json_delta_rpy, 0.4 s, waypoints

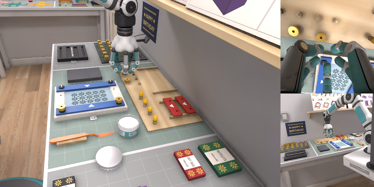R 642 -12 74, 0 -1 -100, -88 -47 0, 33, tips 0 -25 146, 24 -7 147, 14 20 147, -14 20 147, -23 -8 147. Base. Camera 230 -668 462, 51 66 -55, 81 -58 6

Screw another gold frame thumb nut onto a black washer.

{"arm": {"position": {"x": 25.7, "y": 13.4, "z": -30.0}, "rotation": {"roll": 0.4, "pitch": 0.4, "yaw": 5.3}, "thumb": {"thumb_x": 0.0, "thumb_y": -0.2, "thumb_z": 0.0}, "index": {"index_x": 0.2, "index_y": 0.1, "index_z": 0.3}, "middle": {"middle_x": -0.1, "middle_y": 0.1, "middle_z": 0.4}, "ring": {"ring_x": -0.2, "ring_y": 0.3, "ring_z": 0.1}, "little": {"little_x": -0.3, "little_y": -0.2, "little_z": 0.1}}, "base": {"forward": -0.1, "left": -0.1, "turn_left": 0.0}}
